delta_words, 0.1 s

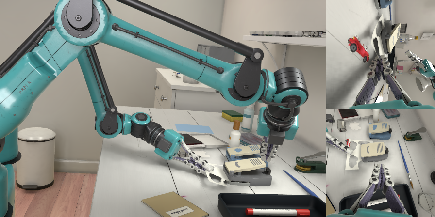R 295 275 854, 14 76 63, 98 0 -21, 0. L 160 373 967, 81 32 -49, 37 -93 2, 1. Camera 394, 2 21 98, 100 -10 0

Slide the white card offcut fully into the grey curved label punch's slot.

R right 0 open 1 L right 2 tipaway 0 close 1
